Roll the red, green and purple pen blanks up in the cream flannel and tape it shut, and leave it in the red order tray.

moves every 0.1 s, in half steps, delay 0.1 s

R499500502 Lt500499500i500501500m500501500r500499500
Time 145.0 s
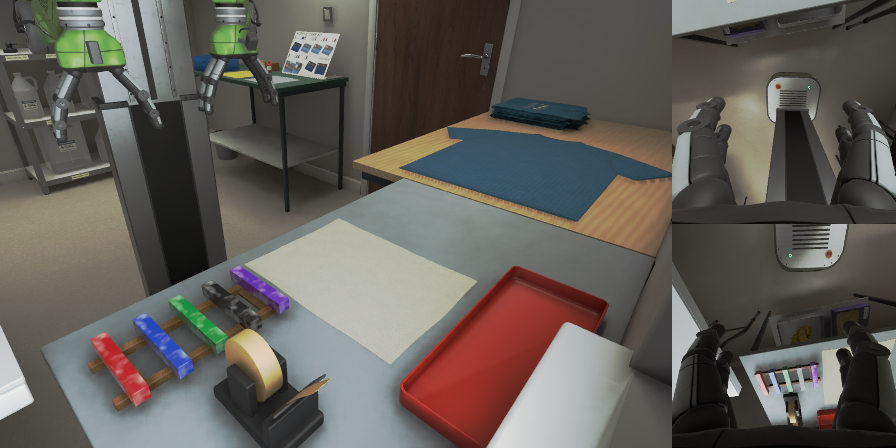C528 R405540417500600500580500560126t518426647i518574647m482574647r482426647e357505470 L450539463500600500420500440126t518574647i518426647m482426647r482574647e438503534

R500504500t500506500i500494500m500494500r500506500 L509500497500490500500t500494500i500506500m500506500r500494500
R502512497t500512500i500489500m500489500r500511500 L523502491500474500500t500488500i500512500m500512500r500488500
R505520493500498500500t500511500i500489500m500489500r500511500 L532504485500464500500t500489500i500511500m500511500r500488500
R505522493t500509499i500490499m500490499r500510499 L536504483500462500500t500491500i500511500m500511500r500489500
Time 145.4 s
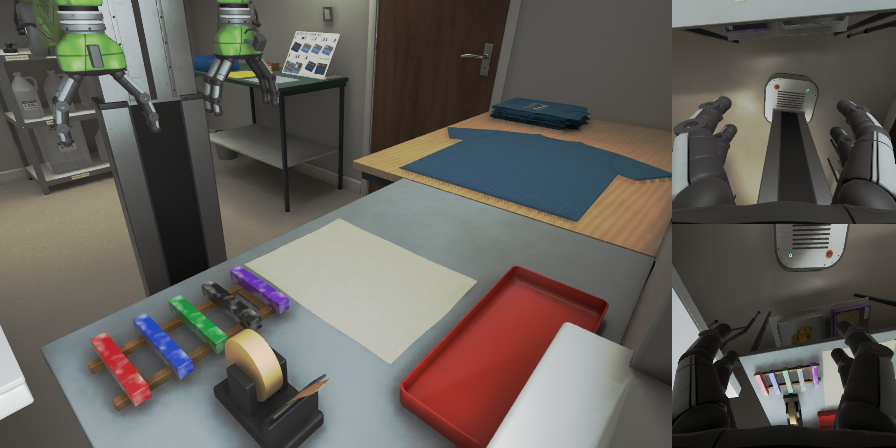C528 R405542416500600500580500560110t518437647i518563647m482563647r482437647e358507470 L454539462500600500430500428110t518563647i518437647m482437647r482563647e438504531

R505524493t500506500i500489500m500489500r500511500 L536504483500462500500t500494500i500511500m500511500r500489500
R505526493t500505500i500489500m500489500r500511500 L535504485498462499500t500495500i500511500m500511500r500489500
R505528493500498500500t500505500i500488500m500488500r500512500 L535504485499462497500t500495500i500511500m500511500r500489500
R506530492t500507500i500489500m500489500r500511500e503516495 L535504485500462500500t500493500i500511500m500511500r500489500
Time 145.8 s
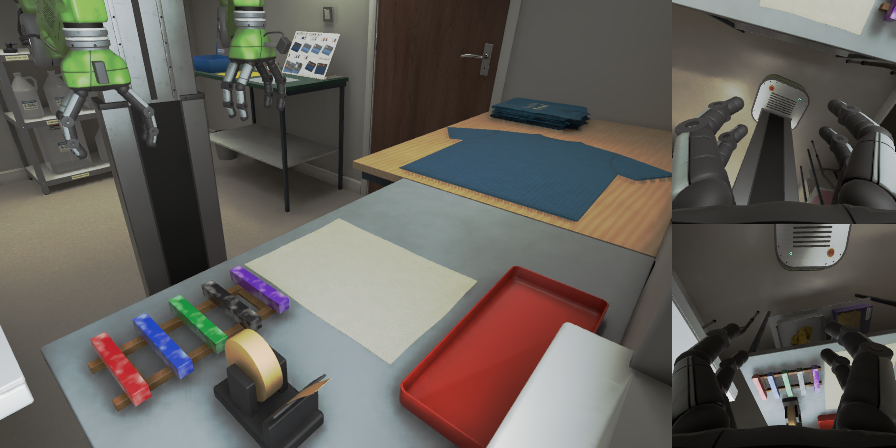C528 R406548414500600500579500561087t518446647i518548647m482548647r482452647e359511468 L463541457500600500456500410087t518554647i518452647m482452647r482548647e439506526

R506532492500498500500t500508500i500489500m500489500r500511500e502510497 L533504484500462500500t500492500i500511500m500511500r500489500
R507532490498498499500t500508500i500488500m500488500r500512500e501508498 L533504484498462499500t500492500i500511500m500511500r500488500
R507534490498498499500t500509500i500488500m500488500r500512500 L535504485498462499500t500491500i500512500m500512500r500488500
R506534492t500509500i500488500m500488500r500512500 L535504485500462500500t500491500i500512500m500512500r500488500
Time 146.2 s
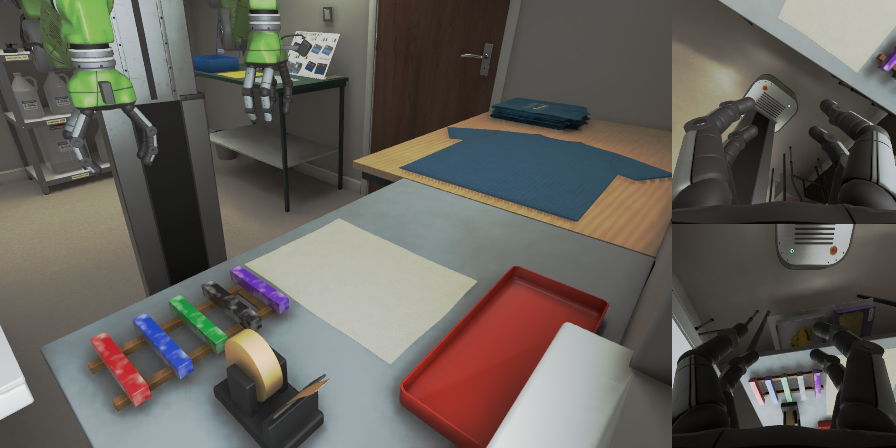C528 R408555412500600500578500562066t518455647i518536647m482536647r482464647e359514468 L470542454500600500480500402066t518545647i518463647m482463647r482536647e442507520

R507534493500498500500t500509500i500488500m500488500r500512500 L535502485501462498500t500491500i500512500m500512500r500488500
R506534492500496500500t500511500i500493500m500493500r500507500 L535502485499462497500t500489500i500513500m500513500r500487500
R506532492t500512500i500494500m500494500r500506500 L535504485498462499500t500488500i500506500m500506500r500494500
R506528492t500512500i500496500m500496500r500504500 L533504484498462499500t500487500i500506500m500506500r500495500
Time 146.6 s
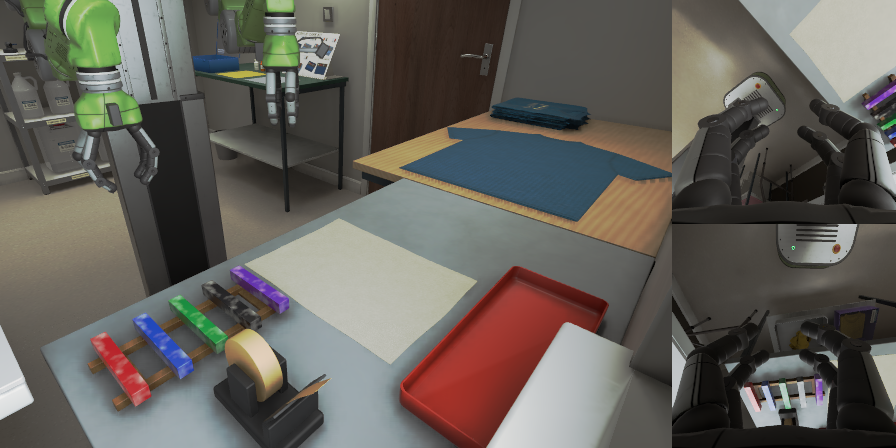C528 R409563410499600500577500564042t518468647i518526647m482526647r482474647e361518466 L478542450500600500509500400039t518532647i518477647m482477647r482522647e445508514

R505526493498498499500t500504499i500493498m500493498r500507498 L532504485500462500500i500502499m500502499e515494479
R503526495t500513496i500477492m500477492r500523492e500504500 L533502487500462500500t500492497i500516495m500516495r500485495e516492480
R503524495t500502500i500499500m500499500r500501500 L533502487498462499500t500497500i500501500m500501500r500499500e516494480
R503524495500498500500t500510498i500490497m500490497r500510497 L535504485499462497500t500494498i500506498m500506498r500493497e516492480
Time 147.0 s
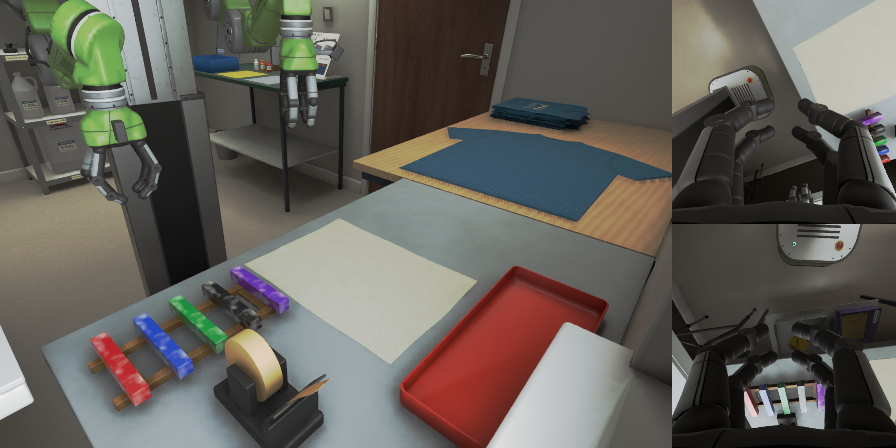C528 R411568408500600500577500564015t518480645i518511643m482511643r482489643e361519465 L485544447499600500537500407019t518521646i518486645m482486645r482514645e449507510

R503520495t500498502i500511504m500511504r500489504 L535504485498462499500t500486496i500514494m500514494r500485494
R503518495 L535502485498462499500t500500501i500496501m500496501r500505501
R502514497 L525502488500472500500e515498481
Re501508498 L511500495r500512504e505488493
